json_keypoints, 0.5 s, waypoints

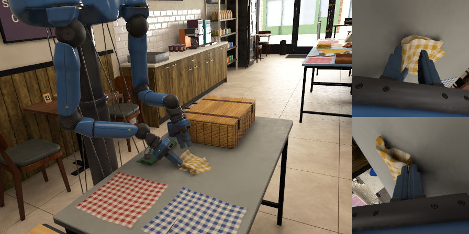R 417 -30 821, 72 19 -67, -68 0 -73, 3. L 406 64 865, 38 -15 -91, 92 -1 38, 31. Base. Camera 993 -974 1451, -49 80 -34, 87 49 -7
{"right": {"points": [330.5, -52.6, 901.9, 424.6, -30.1, 830.0, 408.7, -30.0, 813.0]}, "left": {"points": [361.4, 82.3, 974.9, 430.2, 64.2, 874.9, 382.6, 64.6, 855.3]}, "base": [0.0, 0.0, 0.000]}

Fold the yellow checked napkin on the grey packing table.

{"right": {"points": [330.7, -52.6, 901.7, 425.5, -30.1, 830.5, 408.2, -30.0, 812.0]}, "left": {"points": [436.3, 69.2, 1000.8, 479.9, 59.3, 887.4, 437.4, 59.6, 879.2]}, "base": [0.1, 0.0, 0.000]}
